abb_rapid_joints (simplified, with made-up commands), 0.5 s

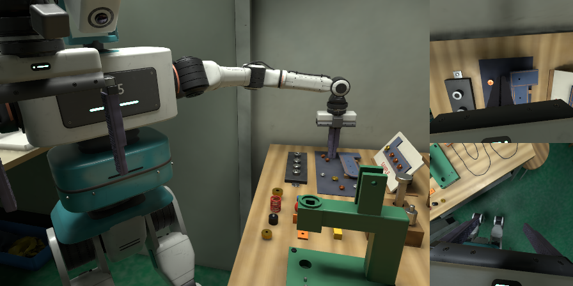R joints 124 38 -91 112 -57 98 -104, 349 -133 306, 0 0 -100, 0 -100 0, 128. L joints 114 109 -119 63 86 -82 -91, 179 759 19, 0 0 -100, 73 68 0, 2. Torso joints 321. Base. Camera 745 -165 485, -77 53 -37, 58 81 -5
T_ROB_R: MoveAbsJ [124.4,37.9,-90.8,111.9,-57.0,98.2,-103.8], v10, fine, tool0;
T_ROB_R: g_MoveTo 128.0;
T_ROB_L: MoveAbsJ [114.4,108.8,-118.7,63.1,85.6,-81.8,-90.6], v10, fine, tool0;
T_ROB_L: g_MoveTo 1.9;
Set_torso [321.0];
Set_base [0.0,0.0,0.0];

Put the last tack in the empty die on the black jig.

T_ROB_L: MoveAbsJ [112.5,110.9,-112.6,66.9,83.3,-85.7,-89.2], v50, fine, tool0;
T_ROB_L: g_MoveTo 0.0;
Set_base [-0.3,0.1,0.0];
